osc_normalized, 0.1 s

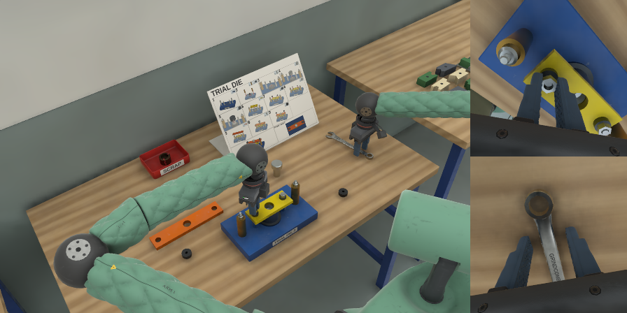R 749 -401 15, 0 0 -100, -30 95 0, 40. L 596 122 121, 0 0 -100, 66 -75 0, 16. Base. Camera -199 480 1147, 68 -27 -68, -42 -91 -7

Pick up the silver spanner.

[0.000, 0.000, 0.000, 0.000, 0.000, 0.000, 1.00, 0.002, -0.001, 0.005, 0.001, -0.001, -0.320, 1.00, 0.000, 0.000, 0.000]
